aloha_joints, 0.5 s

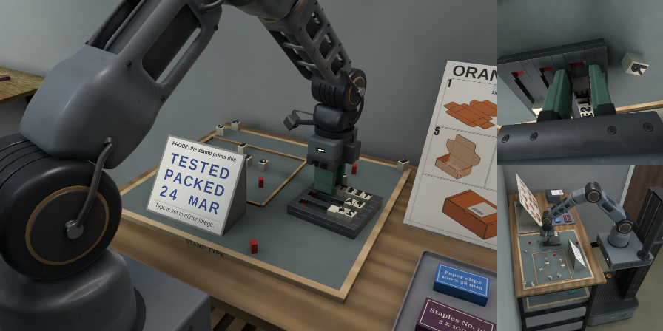R joints 13 42 92 0 46 82, 550 -114 48, 0 0 -100, 100 -9 0, 24. Torso joints 513. Base. Camera -141 -353 469, 75 45 -47, 52 -86 0
[0.228, 0.738, 1.602, 0.000, 0.806, 1.431, 0.26, 0.513, 0.000, 0.000, 0.000]

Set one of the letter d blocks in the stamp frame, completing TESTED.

[0.137, 0.668, 1.624, -0.001, 0.853, 1.174, 0.31, 0.513, 0.000, 0.000, 0.000]
